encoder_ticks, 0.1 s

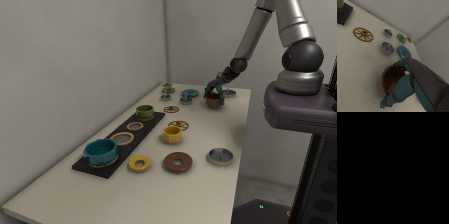R joints 66 43 24 128 0 -25 -25, 392 -252 47, 4 -2 -100, 88 -46 4, 96, tips 15 -12 123, 21 105 125, 4 100 125, -13 98 122, -29 106 101. Torso joints 728. Base. Camera 191 835 490, 36 -83 -42, -93 -38 -5
2794,2539,2316,3502,2047,1762,1758,96,15,-12,123,21,105,125,4,100,125,-13,98,122,-29,106,101,728,0,0,2048

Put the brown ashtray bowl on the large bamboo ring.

2796,2517,2321,3507,2050,1777,1763,84,13,16,127,20,88,129,4,90,126,-12,93,122,-28,106,101,728,0,0,2048
